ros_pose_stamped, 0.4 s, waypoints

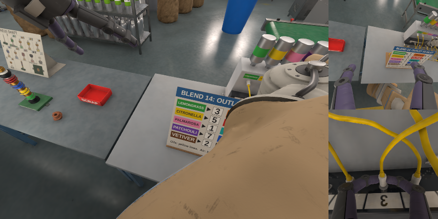R -12 -755 51, 12 -27 -96, 93 37 1, 10, tips 0 -15 130, 0 12 130. L 365 -166 501, 11 -57 -82, -83 -51 25, 126, tips 0 75 146, 0 -74 147. Base. Head -45 52. Camera 66 -57 648, 43 -43 -79, -71 -71 0
right_pose: {position: {x: -0.0116, y: -0.7551, z: 0.0509}, orientation: {x: 0.557, y: 0.817, z: -0.079, w: 0.126}}
right_gripper: {position: 0.0100}
right_thumb: {thumb_x: 0.0000, thumb_y: -0.0147, thumb_z: 0.1298}
right_index: {index_x: 0.0000, index_y: 0.0119, index_z: 0.1297}
left_pose: {position: {x: 0.3652, y: -0.1657, z: 0.5014}, orientation: {x: 0.848, y: -0.434, z: 0.186, w: 0.241}}
left_gripper: {position: 0.1261}
left_thumb: {thumb_x: 0.0000, thumb_y: 0.0745, thumb_z: 0.1460}
left_index: {index_x: 0.0000, index_y: -0.0741, index_z: 0.1465}
base: {forward: 0.0000, left: 0.0000, turn_left: 0.000}
head: {pan: -0.785, tilt: 0.909}

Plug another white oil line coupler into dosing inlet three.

right_pose: {position: {x: -0.0045, y: -0.7679, z: 0.0509}, orientation: {x: 0.558, y: 0.817, z: -0.079, w: 0.123}}
right_gripper: {position: 0.0000}
right_thumb: {thumb_x: 0.0000, thumb_y: -0.0005, thumb_z: 0.1205}
right_index: {index_x: 0.0000, index_y: -0.0091, index_z: 0.1154}
left_pose: {position: {x: 0.3656, y: -0.1660, z: 0.5012}, orientation: {x: 0.849, y: -0.433, z: 0.185, w: 0.242}}
base: {forward: 0.0000, left: 0.0003, turn_left: 0.000}
